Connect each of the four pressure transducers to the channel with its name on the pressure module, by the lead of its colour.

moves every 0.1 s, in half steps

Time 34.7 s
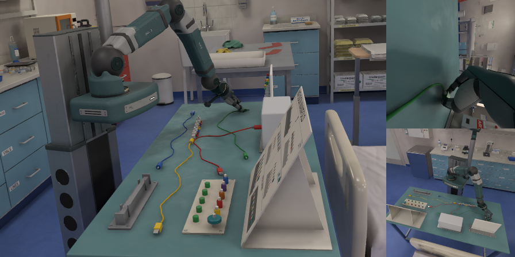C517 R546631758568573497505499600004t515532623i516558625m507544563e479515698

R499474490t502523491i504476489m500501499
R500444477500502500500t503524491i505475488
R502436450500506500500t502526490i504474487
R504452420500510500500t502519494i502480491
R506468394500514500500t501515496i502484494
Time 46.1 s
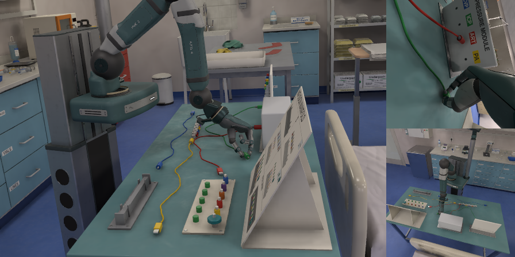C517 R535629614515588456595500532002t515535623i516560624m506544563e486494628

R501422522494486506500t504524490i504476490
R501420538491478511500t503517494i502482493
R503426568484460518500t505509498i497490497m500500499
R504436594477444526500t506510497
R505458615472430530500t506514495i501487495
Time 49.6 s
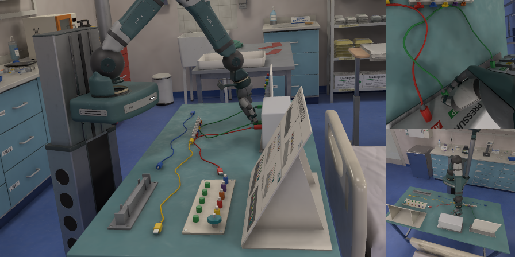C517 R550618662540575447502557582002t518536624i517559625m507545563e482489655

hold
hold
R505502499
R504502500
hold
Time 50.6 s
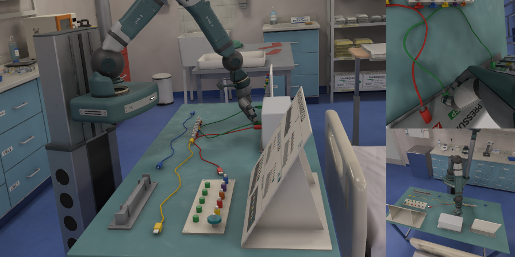C517 R550618662540575447502557582002t518535624i517559625m507545563e482489656

Rt500499500i499501500
Rt500497500i499503500
Ri499503500
hold
Ri499500500
Rt499498500m500500502
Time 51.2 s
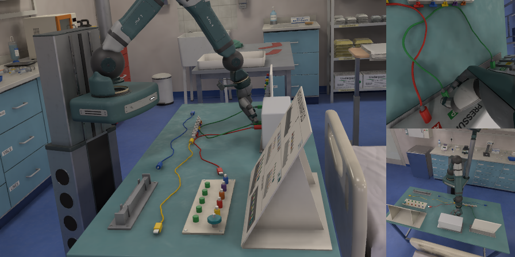C517 R550618662540575447502557582007t518532624i516563625m507545563e482489656

Rt498497500i500501500m500498504
Rm500499507
R498500499m500500505
R497502498i500501500m500500503
R495504497t499499500m500500502
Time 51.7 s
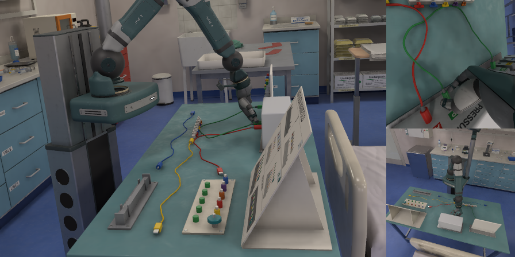C517 R549618662540575447502557582010t516529624i516564625m507544569e482489656

R495504497m500500502
Rm500500502
Rm500500502
Rm500500502
Rt500504500i500496500m499500503
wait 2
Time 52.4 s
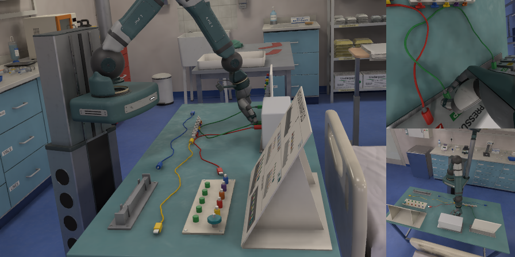C517 R549619662540575447502557582007t515531624i516562625m506543574e482489656

Rt500503500i500496500
Ri500496500
Rt500499500i500499500
Rt501513496i502487495m500500498
Rt503526489i505474488m501500497
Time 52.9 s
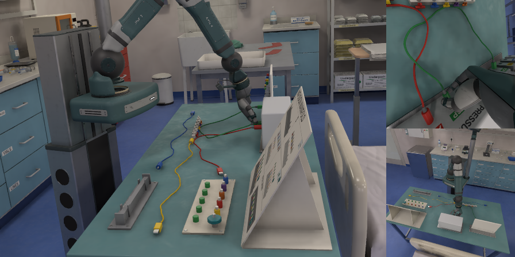C517 R549619662540575447502557582004t516532624i516560625m506543574e482489656

Rt504536482i507467481
Rt504534483i507468482m500500497
R500500500t504534483i507467482m500500497
Rm500500497
Rm500500497
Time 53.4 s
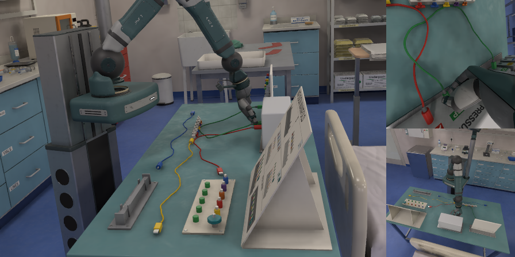C517 R549618662540575447502557582001t516535623i516558625m507544569e482489655

R503500499m500500497
hold
R504498500m500500497
hold
hold
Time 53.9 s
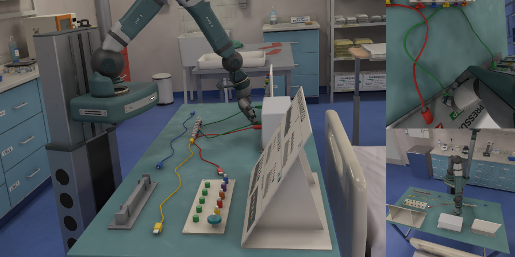C517 R549618662540575447502557582001t516535623i516558625m507544565e482489655

Rm500501498
R504500500
hold
hold
R506498501
R506496501
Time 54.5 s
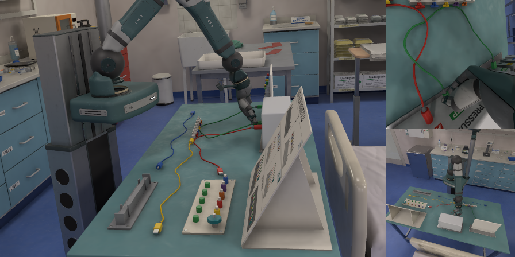C517 R549618662540575447502557582002t517535623i516558625m507545563e482489656

R512496500
R515496498
R519496495
R523498493
R526498492499500497500t500532484i507466481m500500499
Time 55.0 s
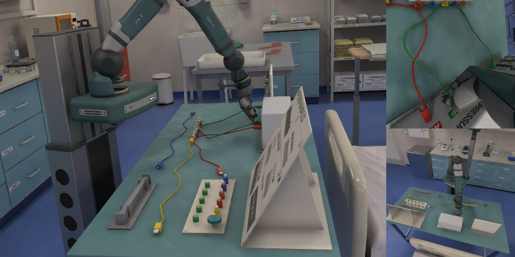C517 R550618662539575447501557582001t519536623i516559625m507545563e482490655

R527496493
R526496492t499532484i507466481
hold
Rt500522489i506473485
Rt499516493i504477489m500500501
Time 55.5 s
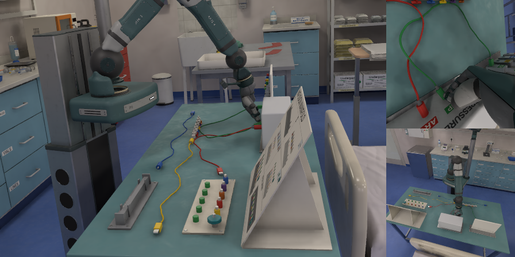C517 R553616662540575447502557582000t519545620i517554624m507545563e483490655

Rt499514494i504480490
R508504495t497506497i502487494m500499503
R502500501500500500500t496492502i499501499m500499504
R499494506t496483504i499512502m500499506
R495490509500500500500t496483504i498513502
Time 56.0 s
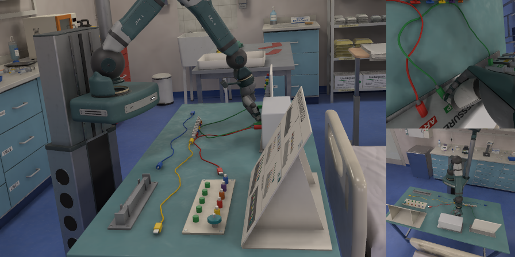C517 R553616662540575447502557582000t517539622i516556624m507544567e482489655

R488492509i499512502
R483496508500500500500m500500502
R482498506t500498500i500502500m500500502
R485500502
R487502499500500500500m499500502
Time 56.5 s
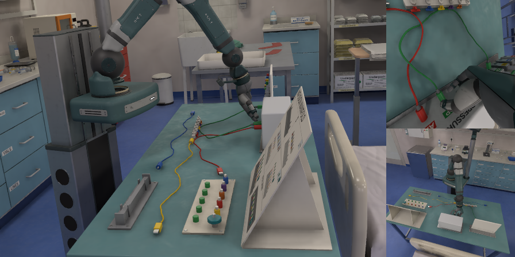C517 R549615664540575448502557582014t515527624i515568625m507544571e480487656

R492504498m499500502
R496502500m500500502
Rm500500502
hold
hold
R502510492
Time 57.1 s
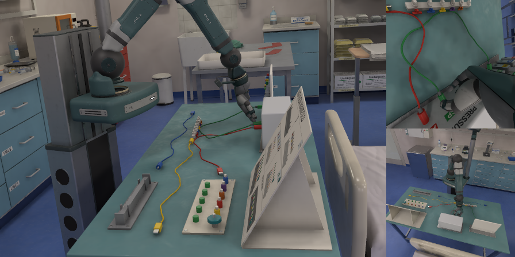C517 R548615664540575448502556583014t515527624i515568625m506543574e479487656

R504518486
R504520486
R503516488498500499500
hold
R499502497500500500500
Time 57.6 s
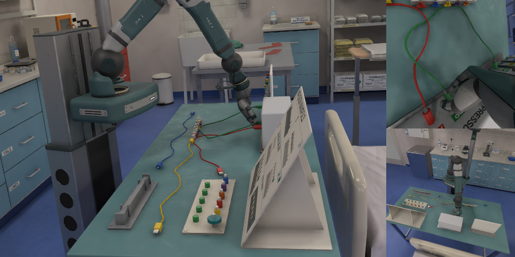C517 R549619661540575447502557582014t515527624i515568625m506543574e482489655

R500500500
hold
Rt500505500i500495500
hold
Rt500505500i500495500
Rt500504500i500494500
